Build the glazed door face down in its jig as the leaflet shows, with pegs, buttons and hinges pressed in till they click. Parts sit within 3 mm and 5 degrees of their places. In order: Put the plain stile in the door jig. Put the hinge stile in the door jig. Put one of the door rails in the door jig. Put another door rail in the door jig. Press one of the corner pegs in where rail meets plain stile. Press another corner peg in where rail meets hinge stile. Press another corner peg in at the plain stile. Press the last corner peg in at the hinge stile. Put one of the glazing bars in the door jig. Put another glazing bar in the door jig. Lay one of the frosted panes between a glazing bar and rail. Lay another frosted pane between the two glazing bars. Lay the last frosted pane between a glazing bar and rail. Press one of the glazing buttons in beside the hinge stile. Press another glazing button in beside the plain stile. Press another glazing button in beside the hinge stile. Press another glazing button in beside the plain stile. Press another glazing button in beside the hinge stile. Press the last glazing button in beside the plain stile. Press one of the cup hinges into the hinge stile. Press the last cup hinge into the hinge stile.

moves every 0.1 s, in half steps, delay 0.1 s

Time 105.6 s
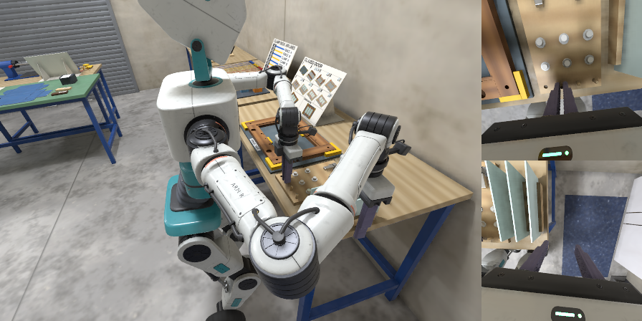C535 R560625352500600500518500402068e510573298 L532651429500600500528500404008e530575503

L494452531
L485460560
L475478591
L468492613e451488606
L465494624
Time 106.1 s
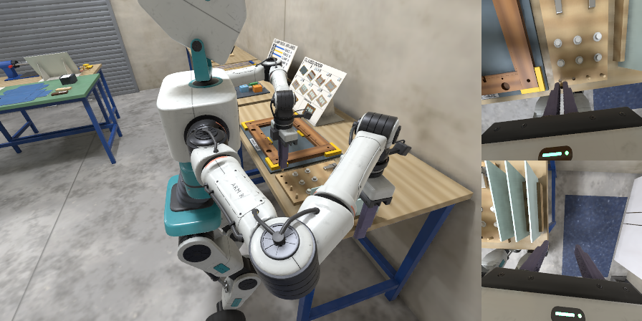C535 R560625352500600500518500402068e510573298 L528642444501600499528499404008e523570523

L465492628
L465492628
L465494628
L465494628
L465494628
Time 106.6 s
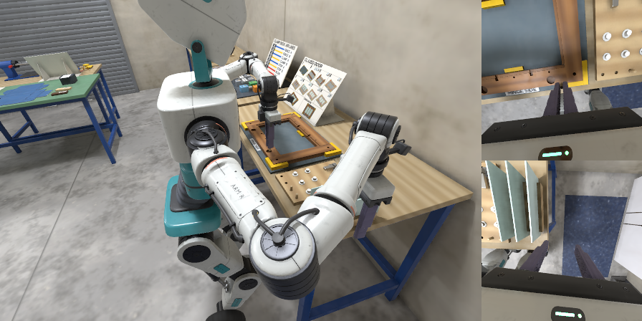C535 R560625352500600500518500402068e510574298 L520640475501600499528499404008e500570549

L465494628
L465494628
L463492629
L463492629
L466494630
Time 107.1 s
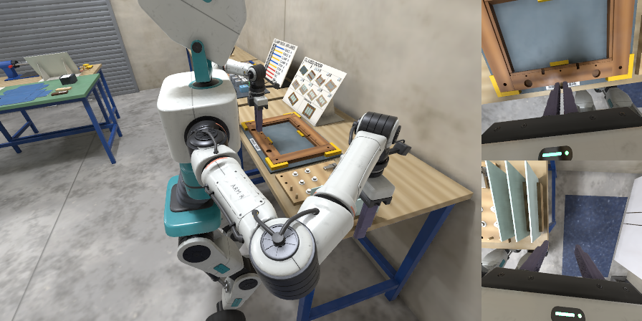C535 R560625352500600500518500402068e510574298 L510638510501600499528499404008e457573564

L466494630
Re502500499 L465494628e408514477
L467502611e433514477
L476514586e459510484
L486526558
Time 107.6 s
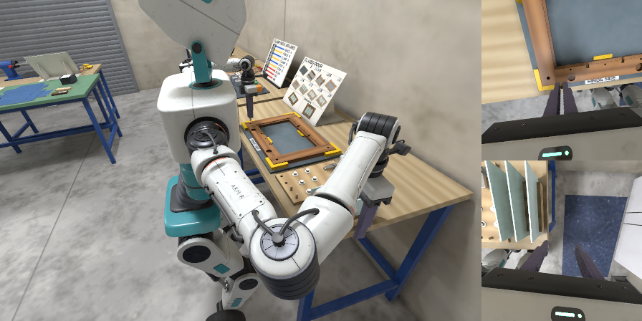C535 R560625352500600500518500402068e510573298 L501637543500600499528499404008e428577559

L495536528
L499532510
hold
hold
L500500500
